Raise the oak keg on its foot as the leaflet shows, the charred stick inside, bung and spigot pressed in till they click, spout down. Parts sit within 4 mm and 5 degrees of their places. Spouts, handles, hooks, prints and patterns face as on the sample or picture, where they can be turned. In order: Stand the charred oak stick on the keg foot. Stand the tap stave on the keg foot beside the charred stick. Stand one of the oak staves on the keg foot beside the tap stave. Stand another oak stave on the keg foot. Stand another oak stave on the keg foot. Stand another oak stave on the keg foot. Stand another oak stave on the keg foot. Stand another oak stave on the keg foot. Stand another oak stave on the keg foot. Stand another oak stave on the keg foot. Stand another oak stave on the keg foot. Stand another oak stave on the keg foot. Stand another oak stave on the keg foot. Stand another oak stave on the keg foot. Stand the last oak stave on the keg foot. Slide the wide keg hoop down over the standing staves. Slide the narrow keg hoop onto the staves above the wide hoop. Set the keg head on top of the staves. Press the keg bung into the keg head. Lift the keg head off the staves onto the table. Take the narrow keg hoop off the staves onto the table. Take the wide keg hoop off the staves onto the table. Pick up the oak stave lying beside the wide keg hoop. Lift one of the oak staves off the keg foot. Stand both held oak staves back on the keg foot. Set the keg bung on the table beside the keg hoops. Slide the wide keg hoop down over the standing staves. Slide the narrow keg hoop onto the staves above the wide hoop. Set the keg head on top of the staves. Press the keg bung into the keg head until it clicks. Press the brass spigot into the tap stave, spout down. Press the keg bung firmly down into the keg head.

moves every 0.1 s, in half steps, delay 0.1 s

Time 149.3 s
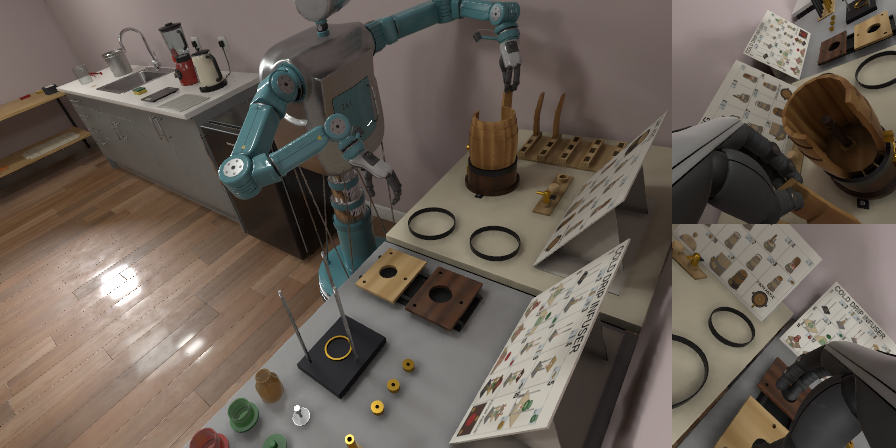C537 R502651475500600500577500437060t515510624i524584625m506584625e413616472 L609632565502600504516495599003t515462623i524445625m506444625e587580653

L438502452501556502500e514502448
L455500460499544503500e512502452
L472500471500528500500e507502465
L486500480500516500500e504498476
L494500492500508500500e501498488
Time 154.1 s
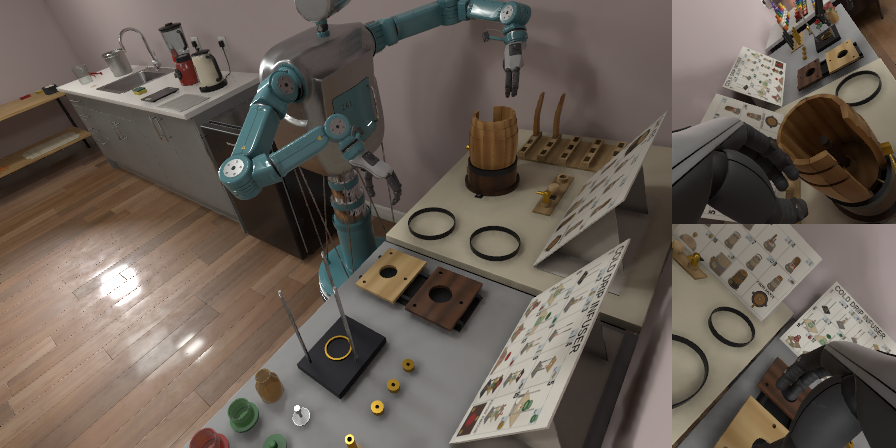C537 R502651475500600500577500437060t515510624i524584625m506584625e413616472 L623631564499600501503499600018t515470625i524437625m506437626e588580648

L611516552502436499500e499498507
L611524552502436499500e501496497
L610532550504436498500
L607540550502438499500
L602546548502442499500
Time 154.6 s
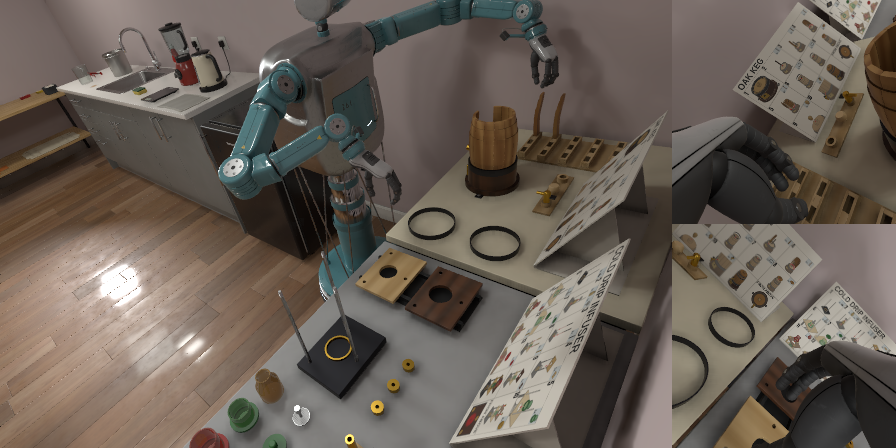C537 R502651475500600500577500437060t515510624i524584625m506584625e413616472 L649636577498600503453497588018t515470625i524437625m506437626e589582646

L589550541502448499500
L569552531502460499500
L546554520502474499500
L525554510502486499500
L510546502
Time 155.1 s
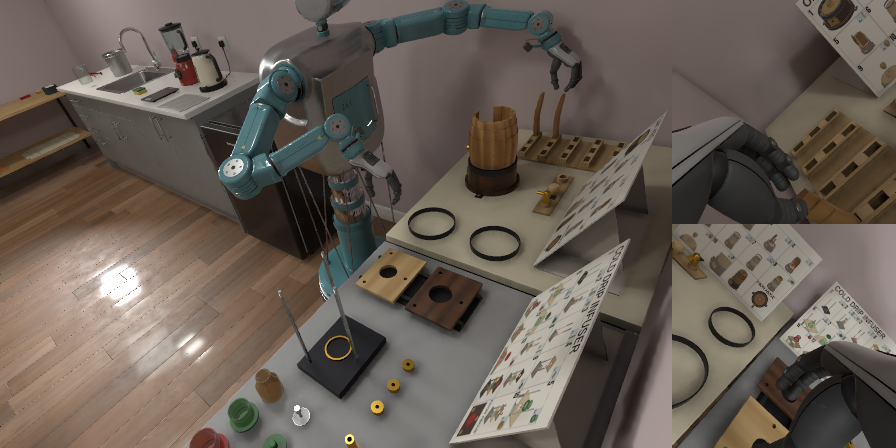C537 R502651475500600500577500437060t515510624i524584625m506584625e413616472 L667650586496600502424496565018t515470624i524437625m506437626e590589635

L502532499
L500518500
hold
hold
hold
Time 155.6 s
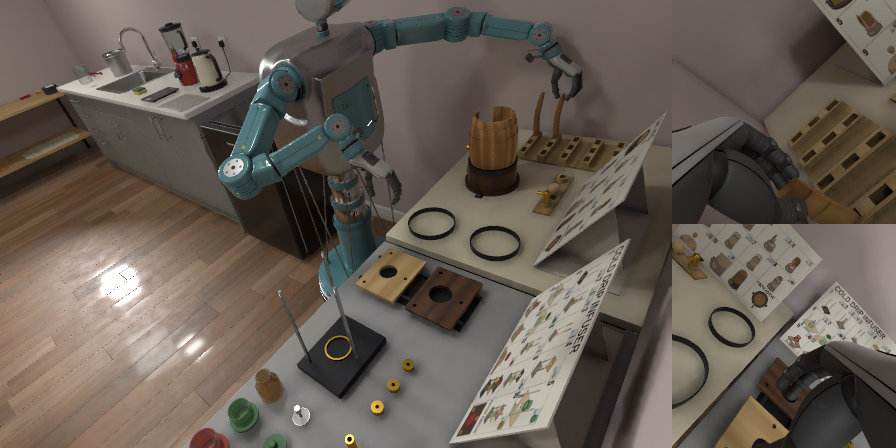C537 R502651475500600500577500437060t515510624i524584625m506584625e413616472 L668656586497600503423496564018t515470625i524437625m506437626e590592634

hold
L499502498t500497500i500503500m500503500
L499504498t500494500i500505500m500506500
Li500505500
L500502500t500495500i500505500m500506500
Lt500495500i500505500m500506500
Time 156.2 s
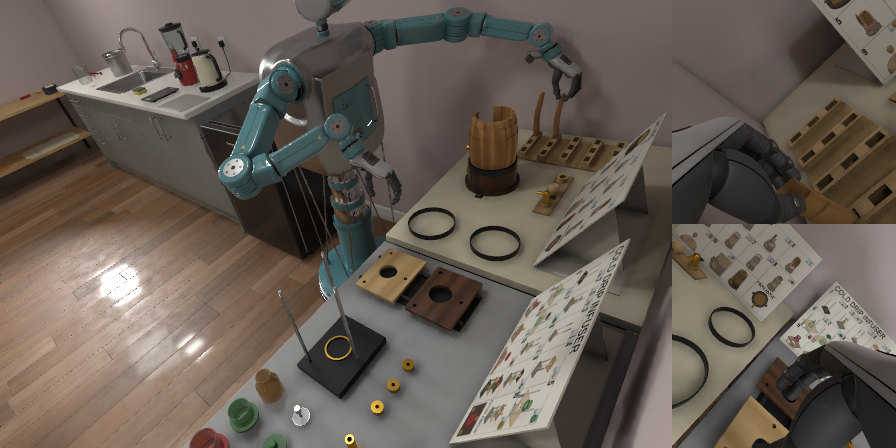C537 R502651475500600500577500437060t515510624i524584625m506584625e413616472 L668656586497600503423496564008t515465625i524442626m506442626e590592634

Lt500500499i500506500m500501500
L500500500t501488496i499505498m500506497
L500498500t504466483i497515492m499515490
L500488500t508450467i495523487m498524484
L500476500t510448462i494525485m496526482
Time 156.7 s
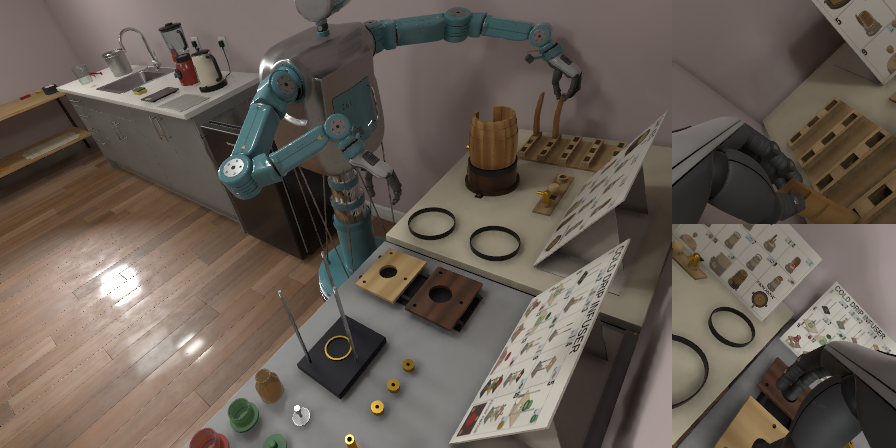C537 R502651475500600500577500437060t515510624i524584625m506584625e413616472 L668655586497600503423496564003t515463624i524446625m510444625e590591634

L500456500t510448462i494525486m494527482e500470509
L497438499
L486428494500504500500i495526485m497528481
L471428486500510500500
L446438477501518502500
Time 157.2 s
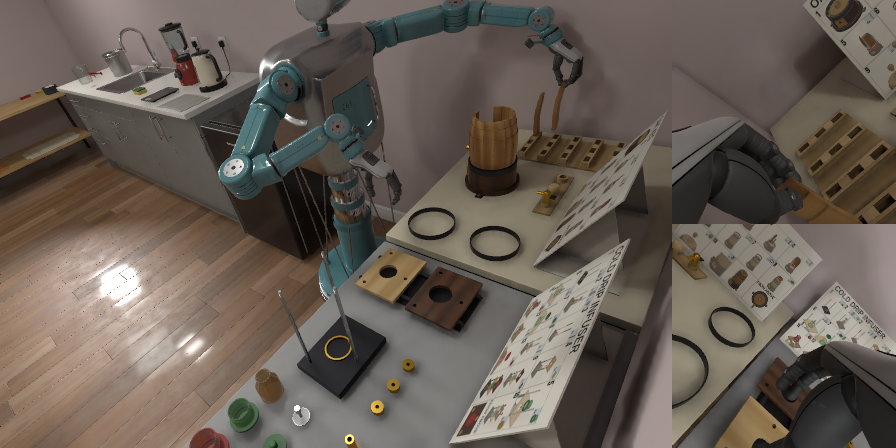C537 R502651475500600500577500437060t515510624i524584625m506584625e413616472 L665640584497600503426496567003t514462623i523445625m507444625e590582639

L422450469501526502500
L402466468500532500500e486474558
L390480467498534501500e484484557
L382492469499536503500e485492550
L380496470501538502500e486496540
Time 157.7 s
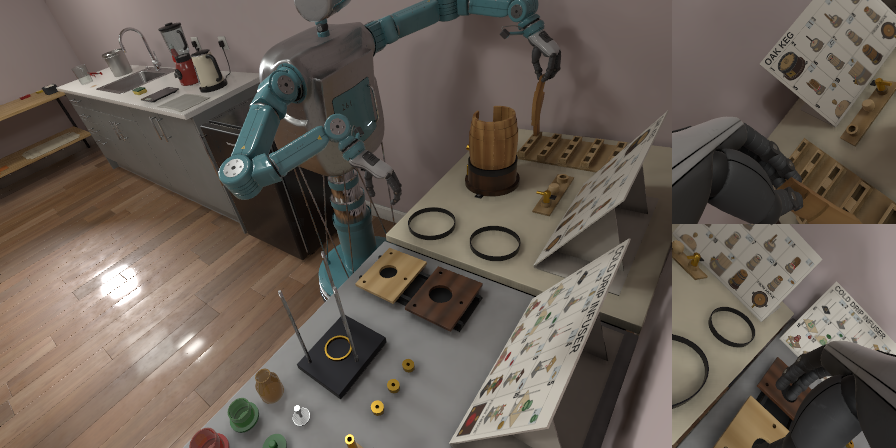C537 R502651475500600500577500437060t515510624i524584625m506584625e413616472 L639632576498600504447496585003t514462623i523445625m507444625e586577653

L381500472501538502500e488496535
L381500472499538503500
L380502470499538503500
L382502469498538501500
L396500467500534500500
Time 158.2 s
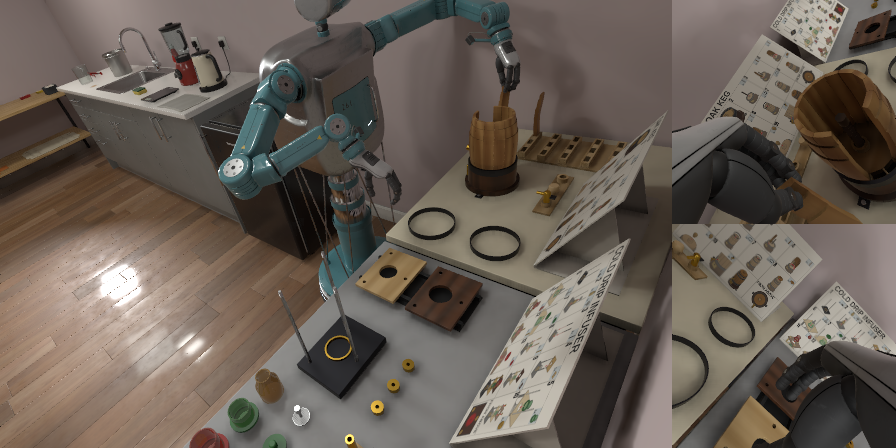C537 R502651475500600500577500437060t515510624i524584625m506584625e413616472 L605632568500600504482496598003t514462623i523445625m507444625e584577659

L414500462501532502500
L440500456499526503500e514492464
L463502456499520503500e514488462
L482500464501514502500
L493500477500508500500
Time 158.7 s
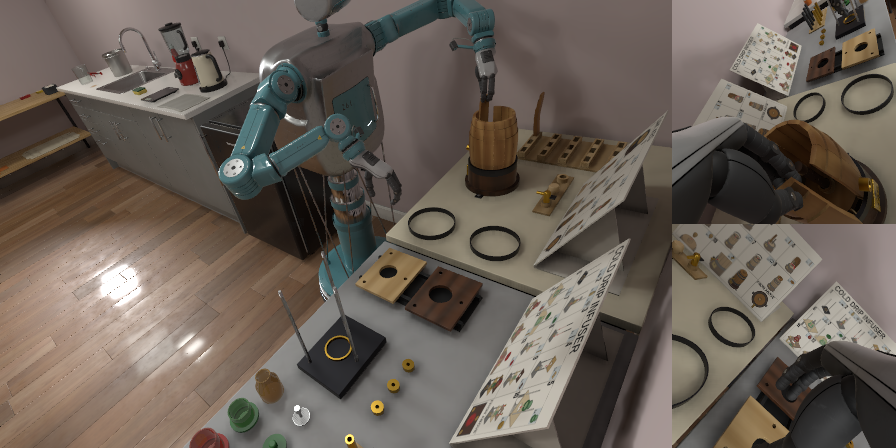C537 R502651475500600500577500437060t515510624i524584625m506584625e413616472 L594632558500600505500495600003t514462623i523445625m507444625e587575651

L498500487498504501500
hold
L500500500
hold
hold
L506504499497500499500
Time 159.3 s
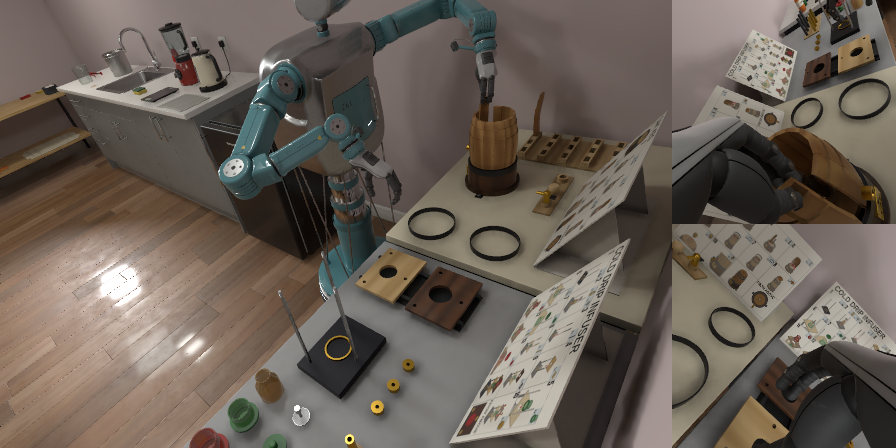C537 R502651475500600500577500437060t515510624i524584625m506584625e413616472 L593632557500600504502496600003t514462623i523445625m507444625e587575650

L514510497493498499500
L517516498493498499500
L513518498496498500500
L506516499
L502510499500500500500
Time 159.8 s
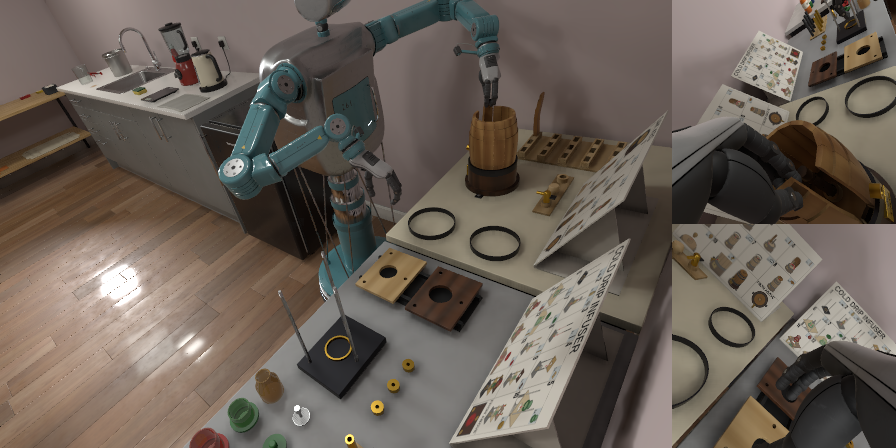C537 R502651475500600500577500437060t515510624i524584625m506584625e413616472 L596635556500600500501500600003t514462623i523445625m507444625e587578651

L499506498504500500500
L499506498506500499500
L499508498t511450463m497529480
L500510500
L501514502498500501500
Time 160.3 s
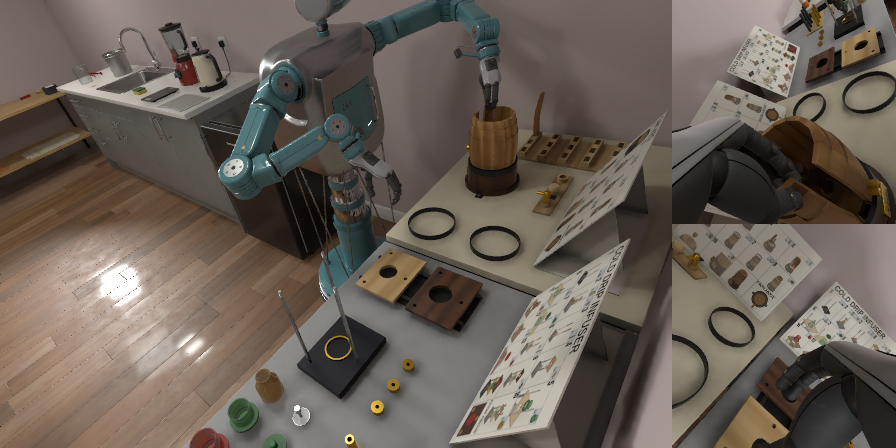C537 R502651475500600500577500437060t515510624i524584625m506584625e413616472 L596638556501600502501498600003t514462623i523445625m507444625e588578649

L501518502496500500500
L501516502
L499512503497500499500
L499508503498500501500
hold
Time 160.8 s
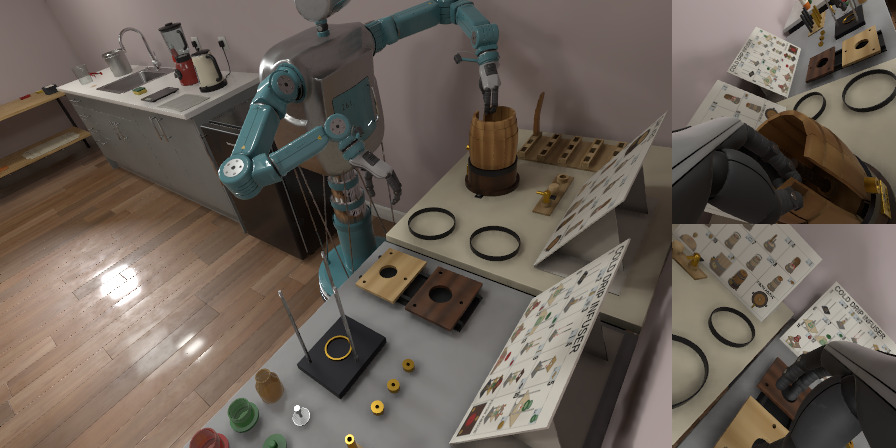C537 R502651475500600500577500437060t515510624i524584625m506584625e413616472 L596641557500600499501501600002t514462623i523445625m507444625e588580650

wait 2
L500502500t505471487i497514494m499516492
Lt500501500i500501500m500501500
Li500499500m499499500
L500502500t499501500i501498500m497498500
Lt500500499i500498499m499498499
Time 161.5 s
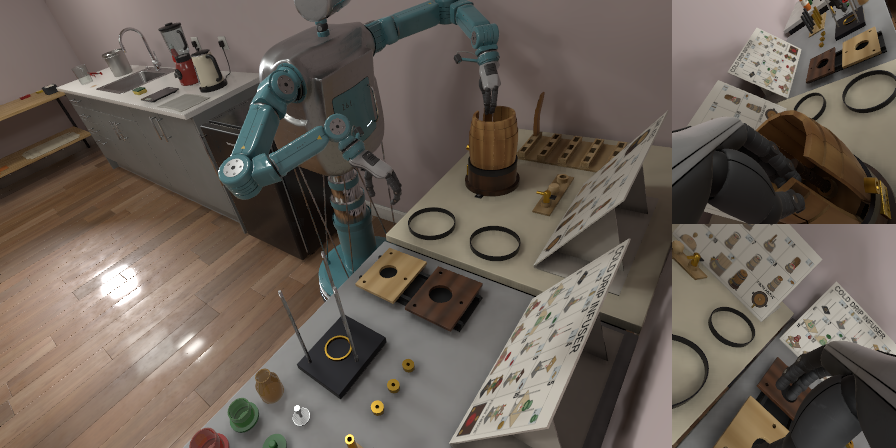C537 R502651475500600500577500437060t515510624i524584625m506584625e413616472 L596641556500600500501500600007t514465624i523443625m507443626e588580650

Lt500501500i500497500m500498500
Lt501506500i500493500m500494500
hold
Lt501504500i501497500
Lt500501500m500499499
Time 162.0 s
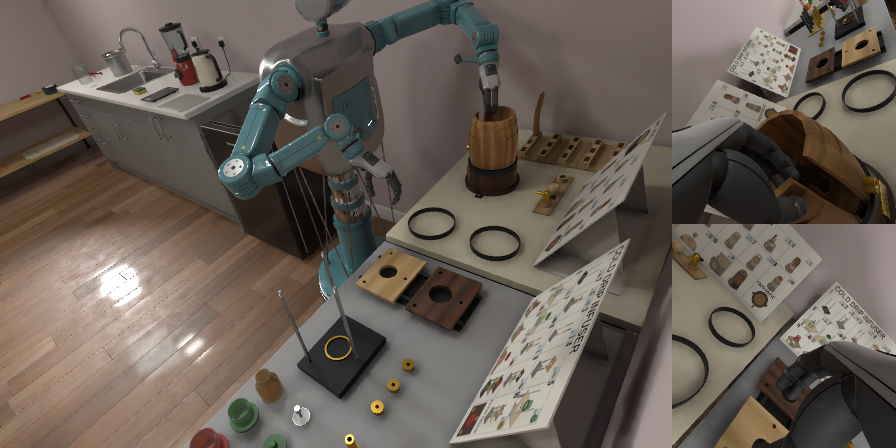C537 R502651475500600500577500437060t515510624i524584625m506584625e413616472 L596641556500600500501500600019t515470624i523436625m507437626e588580650

Lm500500499
L500498500m500501500
L500492500
L500482500
L506468504500498500500
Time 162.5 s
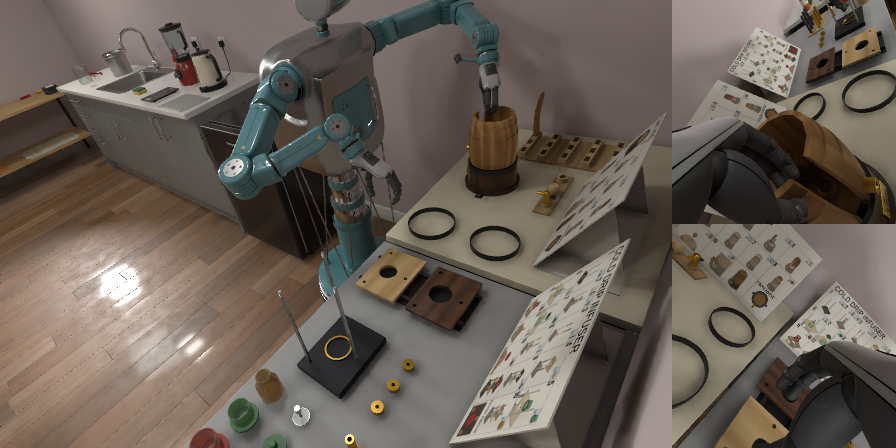C537 R502651475500600500577500437060t515510624i524584625m506584625e413616472 L596640556500600500501500600019t515470624i524437625m507437625e587579651

L516452510500494500500
L537454526500484500500e492482520
L564470544502472499500e488486535
L586490560503464501500
L598502567503458501500
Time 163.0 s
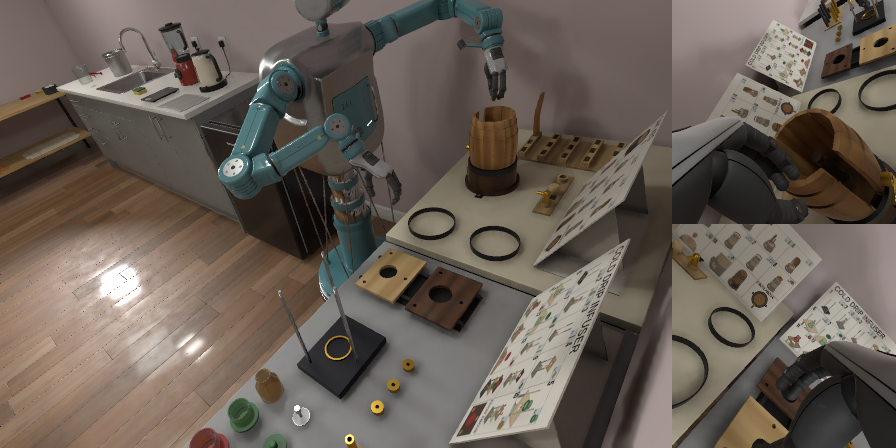C537 R502651475500600500577500437060t515510624i524584625m506584625e413616472 L606631563500600500486500599018t515470624i524437625m507437625e585577657

L602508570503456501500
L602516570503456501500
L599524569503456501500e495502513
L598532567502456499500
L595538565502458499500
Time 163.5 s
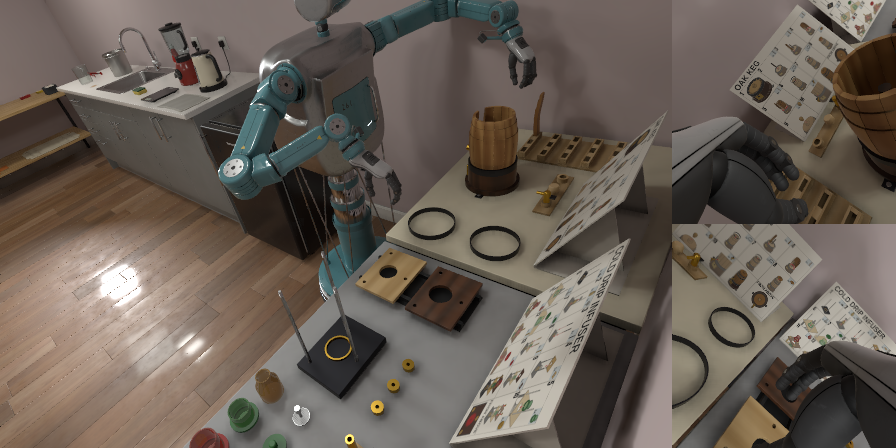C537 R502651475500600500577500437060t515510624i524584625m506584625e413616472 L633635582498600502448497586018t515470624i524437625m507437625e583579662

L591546562503462501500
L580550554503466501500
L562552540502474499500
L540552527501482497500
L520550513
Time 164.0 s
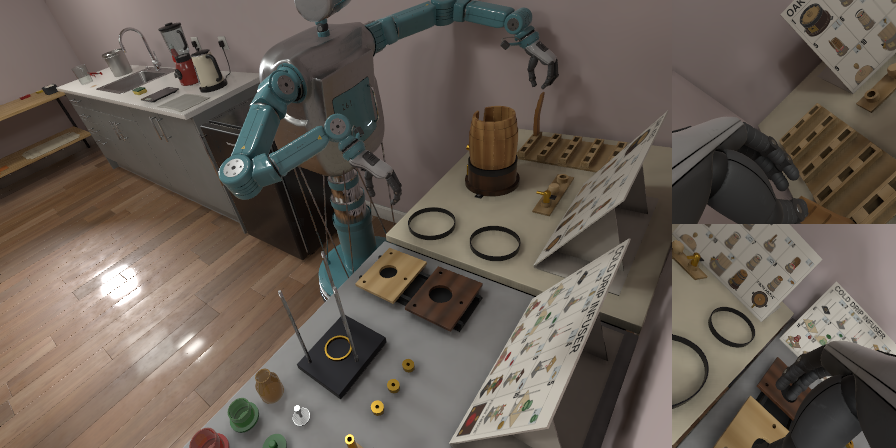C537 R502651475500600500577500437060t515510624i524584625m506584625e413616472 L653647596496600502425496566018t515470624i524437625m507437625e585584658

L507544505502496499500
L503530501
L502516499
L499508498
hold
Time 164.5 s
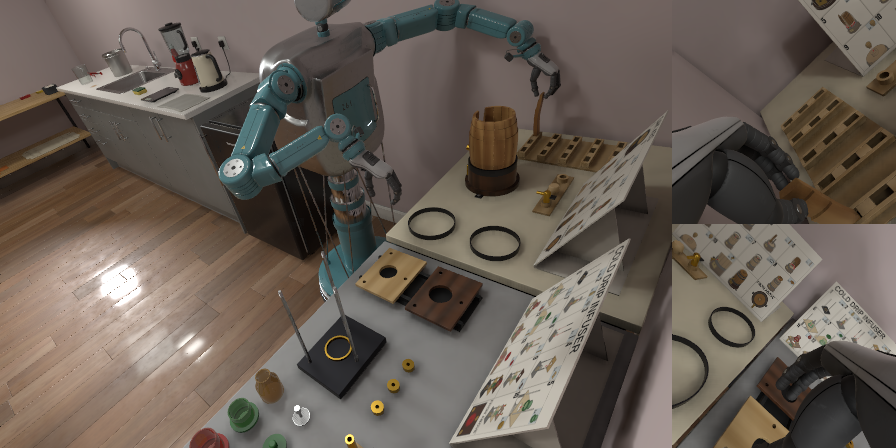C537 R502651475500600500577500437060t515510624i524584625m506584625e413616472 L655656597497600503423495564018t515470624i524437625m507437625e586586656

hold
hold
L500502500t500496500i500504500m500505500
L499504498
L499502498i500504500m500505500
Lt500497500i500504500m500505500
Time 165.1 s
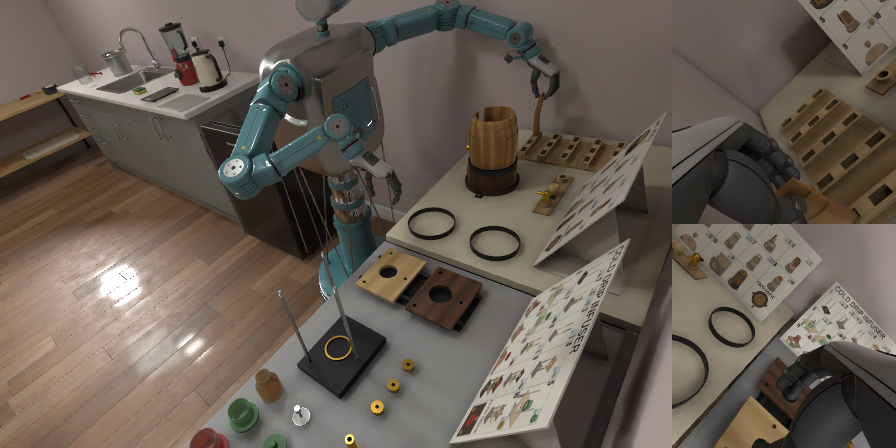C537 R502651475500600500577500437060t515510624i524584625m506584625e413616472 L655656597497600503423496564011t515467624i524440625m507442625e586586656

Lt500497500i500504500m500505500
Lt500497500i500504500m500506499
Lt500501500i500505500m499500499
Lt501489496i499504498m499506497
Lt504467485i496514494m498515492
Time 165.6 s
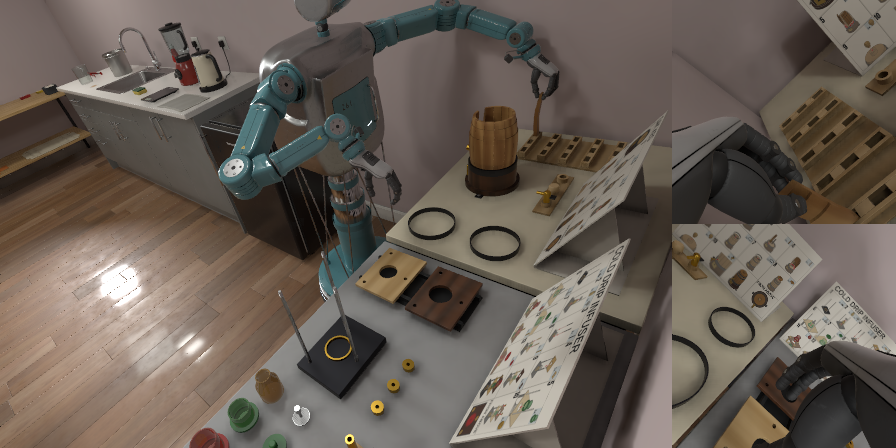C537 R502651475500600500577500437060t515510624i524584625m506584625e413616472 L655656597497600503423496564007t515467624i524445625m506445625e586586656

L500496500t508451469i494522488m498524485
L500488500t509449464i494525485m498526482e500490500
L500478500i495527485m499526482e499488503
L500462500m498527482e496482506
L498444501
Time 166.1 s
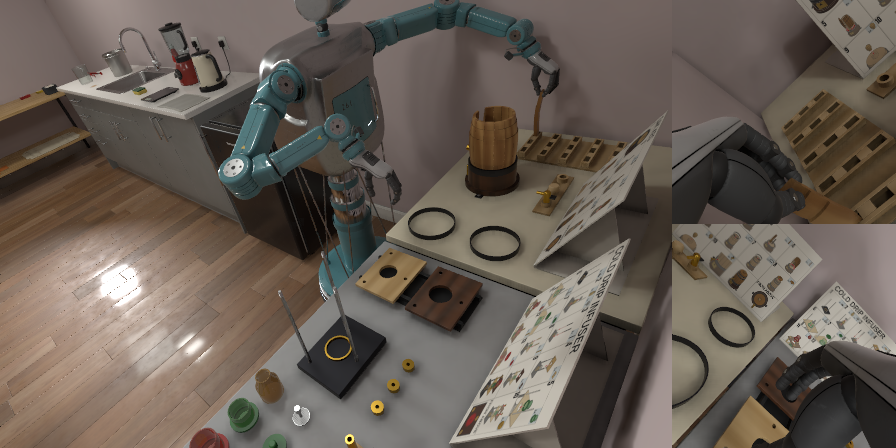C537 R502651475500600500577500437060t515510624i524584625m506584625e413616472 L655652597497600503423496564003t516463623i523445625m506446625e586584657

L488430495500502500500
L474428488500506500500
L454436478500508500500
L432448471501512502500
L412464463501516502500t506451465i495528484
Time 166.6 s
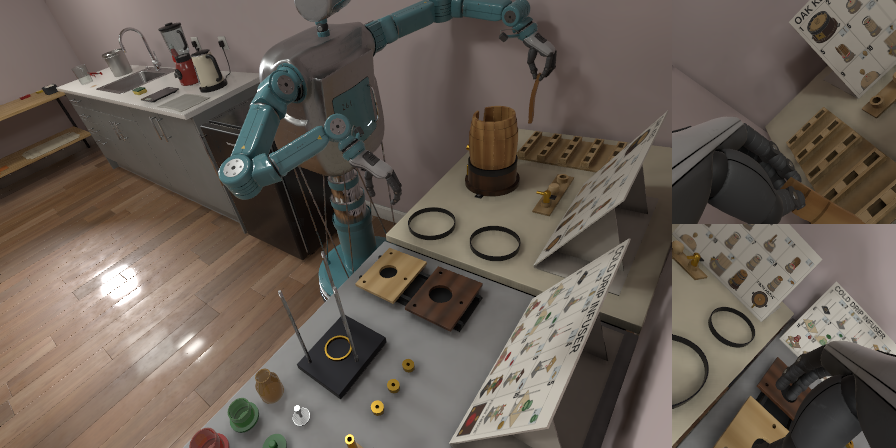C537 R502651475500600500577500437060t515510624i524584625m506584625e413616472 L643634592497600503428496569002t517463623i523444625m506446625e583579663

L400478456500518500500
L395490454500518500500e490494521
L392496453499518503500e492494511
Re497498499 L392498453499520503500e497492504
L392500453501520502500
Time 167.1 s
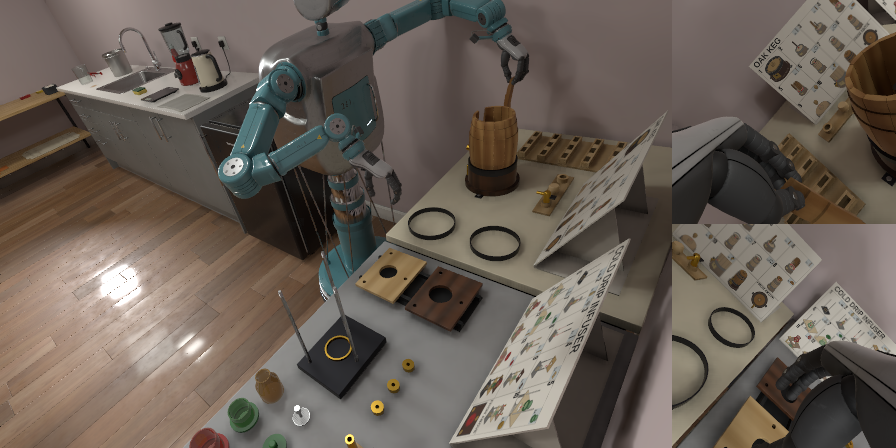C537 R502651475500600500577500437060t515510624i524584625m506584625e413615472 L618632581498600503439496579002t516463623i523444625m506446625e580578667

L394500452501520502500
L396500451501520502500
L405500453498518501500
L421500457498516501500e513486467
L446500458501512502500e515484463
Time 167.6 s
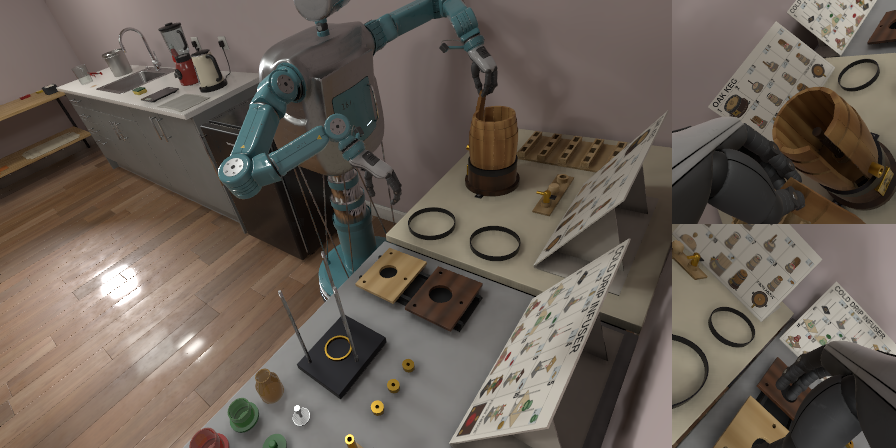C537 R502651475500600500577500437060t515510624i524584625m506584625e413615472 L592632569499600504453496588002t516463623i523444625m506446625e583575661

L469500460501510502500e514484457
L486502467t506452466
L496500478498504501500
L499498489
hold
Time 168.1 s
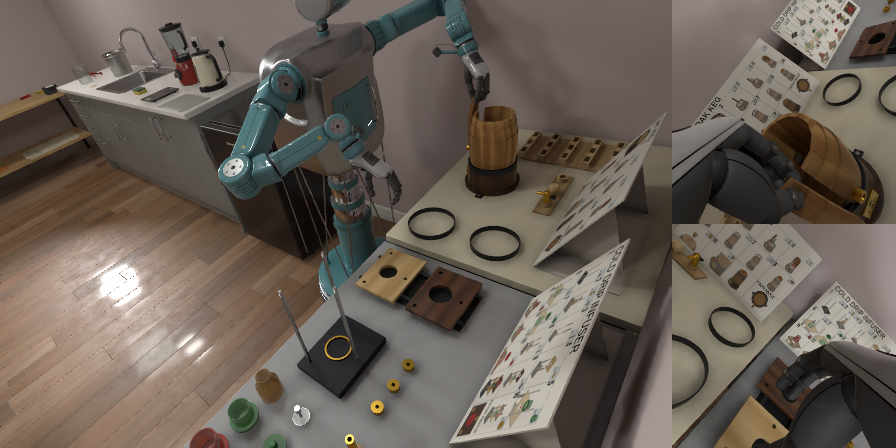C537 R502651475500600500577500437060t515510624i524584625m506584625e413615472 L588632561498600504458496591002t516463623i523444625m506446625e586573654

L502500499
hold
hold
L502502495499504498500
L505504487496510497500
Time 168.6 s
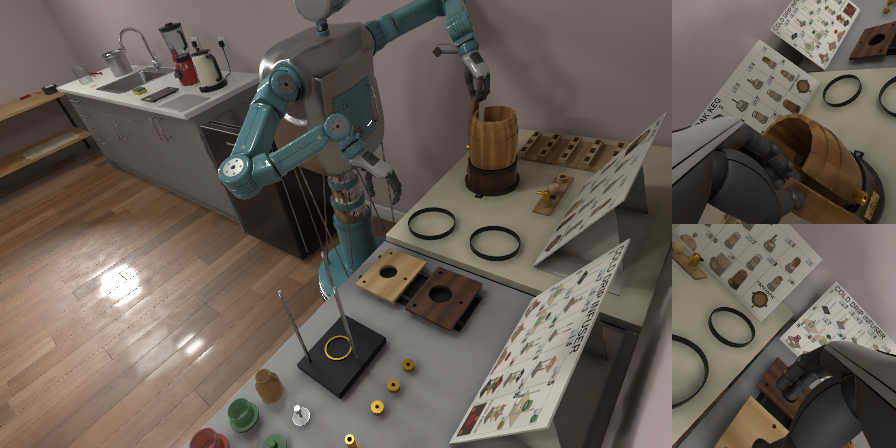C537 R502651475500600500577500437060t515510624i524584625m506584625e413615472 L588632561498600504459496591002t516463623i523444625m506446625e586573654

L509506478494514496500
L510510475494516496500t505452466
L509514478495512498500
L505516484497508499500
L505512491
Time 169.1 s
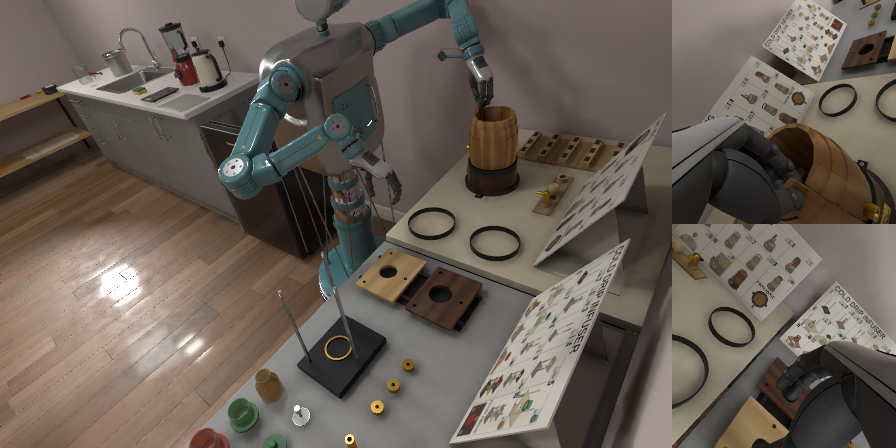C537 R502651475500600500577500437060t515510624i524584625m506584625e413615472 L590635555501600499470501595002t516463623i523444625m506446625e587575650

L501508497
L500506500503500501500
L500506500505500502500
L501508497
L500510500
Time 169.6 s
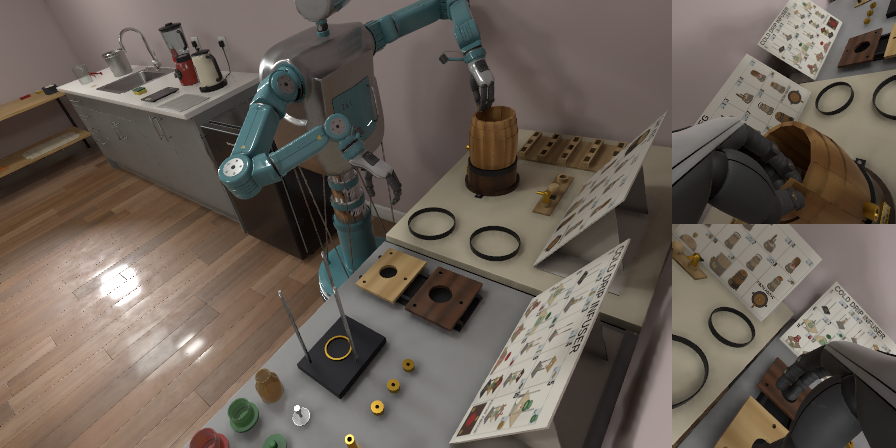C537 R502651475500600500577500437060t515510624i524584625m506584625e413615472 L590637554500600502470498595003t516463623i523444625m506446625e587575649

L498514501497500499500
L499516503
L499516503497500499500t504452467
L499514503497500499500
L500508500
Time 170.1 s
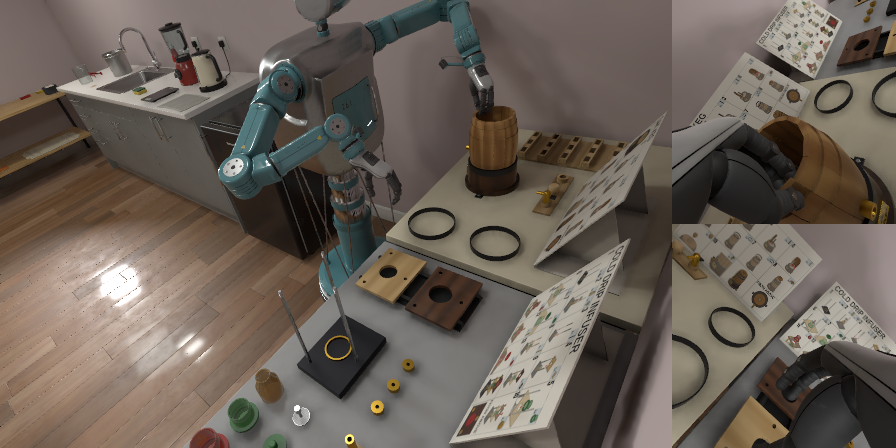C537 R502651475500600500577500437060t515510624i524584625m506584625e413615472 L590641555501600500470501596003t515463623i523445625m506446625e588577650

L500502500
hold
hold
hold
hold
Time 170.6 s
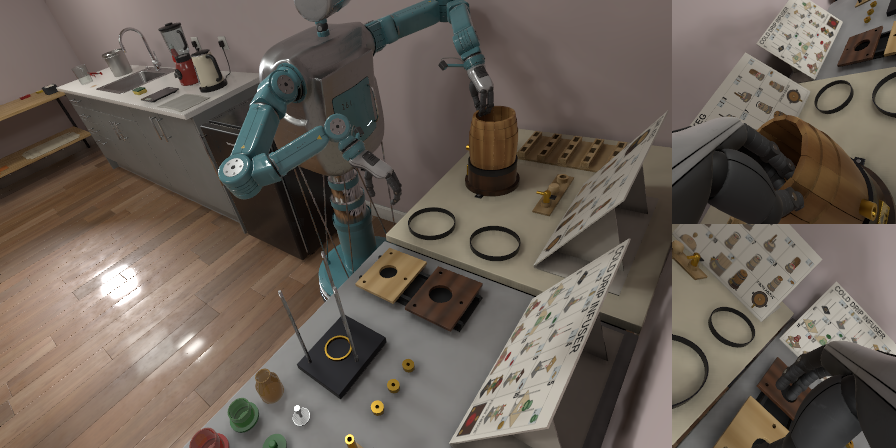C537 R502651475500600500577500437060t515510624i524584625m506584625e413615472 L590641555501600499470501596002t515463623i523445625m506446625e588578650

R504504500500498500500 Lt501463480i496520490m498520488
R506508499 Lt500488496i499506498m500506497
R506510499502498499500 L500500500t500501500i500499500m500499500
R509512500502496499500 L500498500t500501500i499498500
R515518499504494498500 L500488500t500501500i499498500m499498500
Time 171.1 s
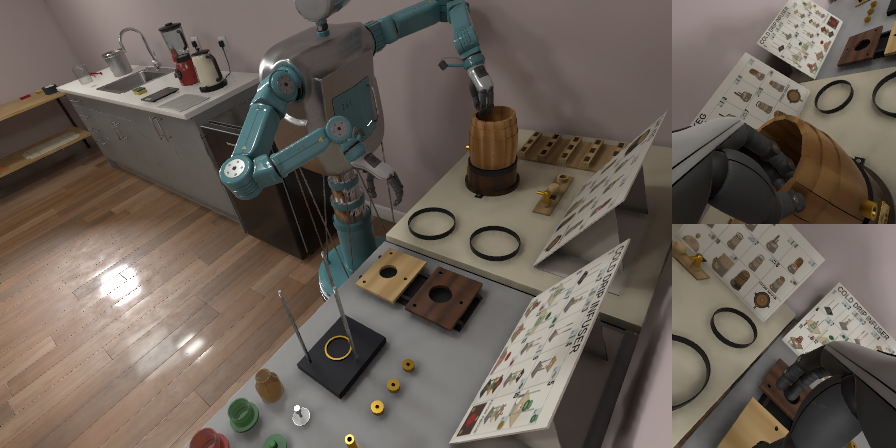C537 R504654475501600501579500439060t515510624i524584625m506584625e414617472 L590641555501600500470501596008t516466624i524443625m506444626e587577650

R520524499503490496500 L499474498t500501500i499498500m500498500
R521528498503490496500 L491456491498494501500t500505500i500494500m500493500e499478494
R522530500504490498500 L479448481499486503500t499511500i500489500m500487499e499466480
R524534499505488497500 L455460460498474505500t500515500i501484500m500484499
R529536499504488496500 L434480439497462508500t500517500i500482500m500482500
